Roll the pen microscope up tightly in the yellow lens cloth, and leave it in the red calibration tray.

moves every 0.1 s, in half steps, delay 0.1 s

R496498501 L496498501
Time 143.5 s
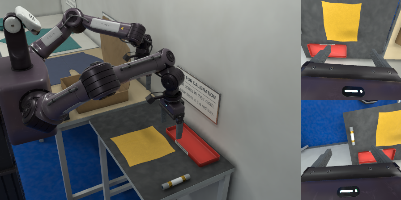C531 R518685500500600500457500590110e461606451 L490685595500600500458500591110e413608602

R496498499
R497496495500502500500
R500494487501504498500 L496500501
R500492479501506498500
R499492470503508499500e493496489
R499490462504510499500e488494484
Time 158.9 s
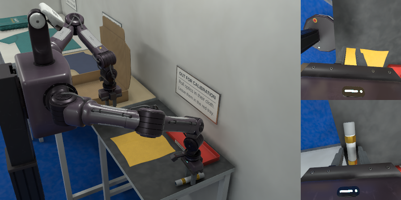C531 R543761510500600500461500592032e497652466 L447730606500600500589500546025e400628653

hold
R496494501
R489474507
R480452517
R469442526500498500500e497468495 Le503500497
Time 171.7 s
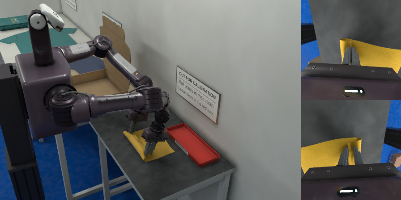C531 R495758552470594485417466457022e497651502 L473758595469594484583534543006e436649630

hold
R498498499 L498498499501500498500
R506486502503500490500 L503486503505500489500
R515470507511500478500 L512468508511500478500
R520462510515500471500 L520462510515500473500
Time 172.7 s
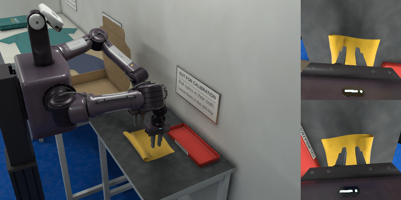C531 R507750558494600496411493454024e498645497 L485750602494600497589507546024e432642633

R565520533505500491500 L563520534504500493500
R545532522504500495500 L545530522504500493500
R525536514 L525538514
R509538505 L510538507e513544485
R502534501501500498500 L502534501e507542490
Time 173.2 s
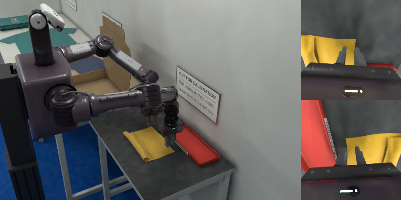C531 R523757566499600500411499454024e495651507 L501757610500600500589500546024e438648626

R499528497 L496526499
R496516499 L496514499
hold
hold
R497506497500500500476 L496504499500500500476
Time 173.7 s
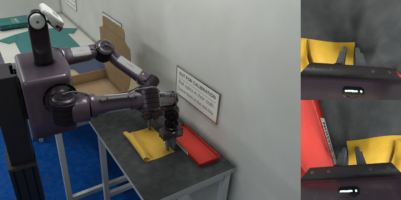C531 R524763567500600500411500454024e494655509 L501763610500600500589500546024e439654625

hold
R495506496 L495504496
R495506496 L493504496
hold
R497506497 L497504501
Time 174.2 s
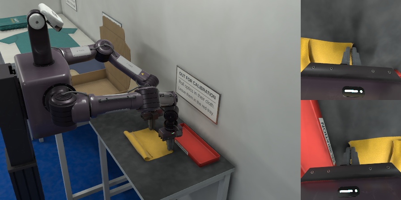C531 R523763566500600500411500454002e494655508 L500763610500600500589500546002e439654626

hold
R495506496 L496504499
hold
R493502496 L494502498
R491490495e501490503 L492488498
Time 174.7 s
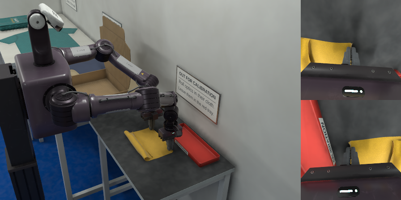C531 R523763566500600500411500454002e495655508 L500763610500600500589500546002e439653626

R491478495 L490476497
R495476496 L494478498
hold
hold
hold
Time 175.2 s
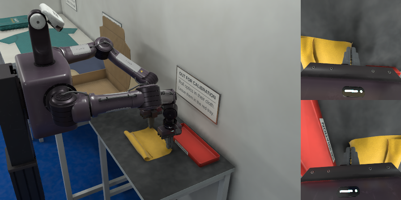C531 R522759566500600500411500454002e495652506 L499759609500600500589500546002e437651628

R482478490 L482478490
R462456480 L462454482
R446442471 L444440472
R432440464 L432440464e469462532
R421446459 L423448459499500502500e471466527
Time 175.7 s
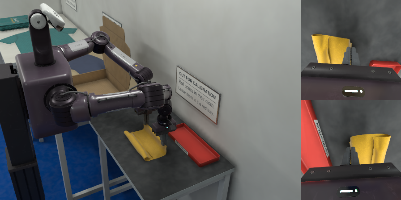C531 R513750561501600500411501454002e497646498 L491750605501600500589499546002e433645634

R416460455e502472453 L416462455e468474528
R414480453e500484458 L412480454e474490523
R412498454e502498467 L410498453e480502519
R413516456e503512476 L414516454e488512513
R419530458e503520484 L421528459e495520509
